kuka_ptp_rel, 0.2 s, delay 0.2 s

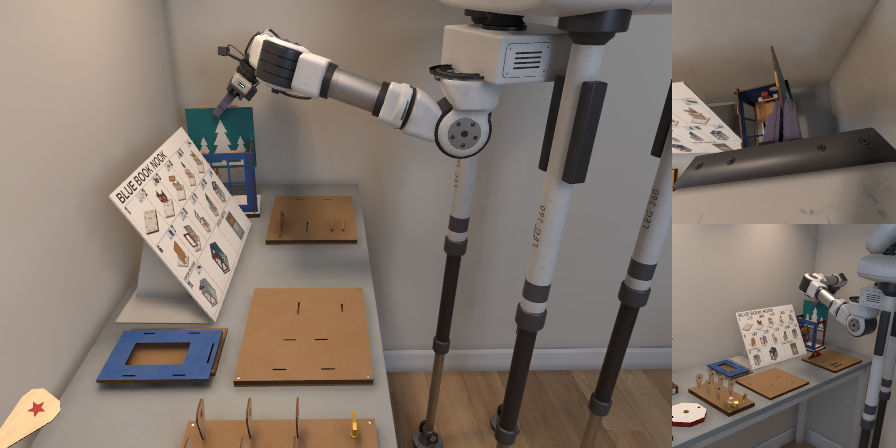R joints 18 108 95 85 113 88 -93, 662 -528 251, 65 -12 -75, -18 -98 0, 2. Torso joints 633. Base. Camera 746 857 588, -26 -86 -45, -96 29 0

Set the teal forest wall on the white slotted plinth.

PTP_REL {A1 0.04, A2 -0.23, A3 0.20, A4 0.05, A5 0.21, A6 -0.14, A7 -0.19}
GRIP(0.1)
